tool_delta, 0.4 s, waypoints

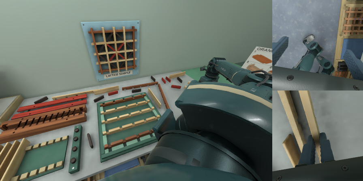R 466 443 556, 0 100 0, 93 0 36, 11. L -463 343 -204, 0 100 0, -11 0 99, 110. Base. Head -50 38. Camera 489, 0 62 79, 100 0 0

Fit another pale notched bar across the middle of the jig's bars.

R500455465500500500489 L500500500 B500500500
